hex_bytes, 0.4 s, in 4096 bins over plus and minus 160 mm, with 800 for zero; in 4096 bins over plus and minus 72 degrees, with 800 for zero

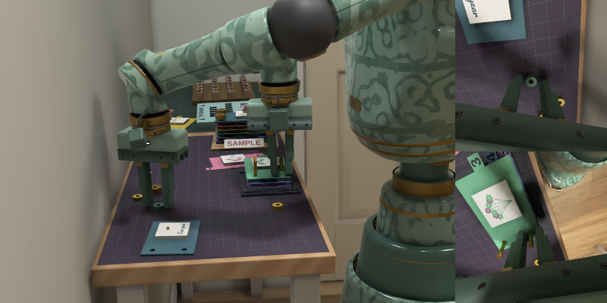R 79 361 1051, 1 100 0, 99 -1 -13, 16. L -136 388 989, 1 100 0, -93 1 36, 29. Base. Camera 406, -1 30 95, 100 5 0

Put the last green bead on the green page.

80780281A800800800E488027F9825800800800E27800800800
